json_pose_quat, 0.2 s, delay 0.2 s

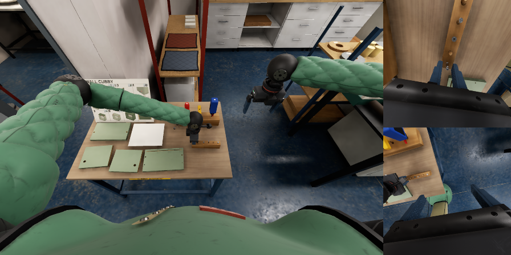R 577 -301 363, 0 0 -100, 0 -100 0, 110. L 590 -17 69, 0 0 -100, -100 2 0, 23. Base. Head 0 54. Camera 137 -4 858, 57 0 -82, 0 -100 0
{"right": {"position": [0.577, -0.301, 0.363], "rotation": [0.001, -1.000, 0.000, -0.001], "gripper": 0.110}, "left": {"position": [0.590, -0.017, 0.069], "rotation": [0.000, 0.701, -0.714, 0.000], "gripper": 0.023}, "base": [0.000, 0.000, 0.000], "head": [0.000, 0.950]}

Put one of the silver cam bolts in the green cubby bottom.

{"right": {"position": [0.577, -0.302, 0.363]}, "left": {"gripper": 0.000}}
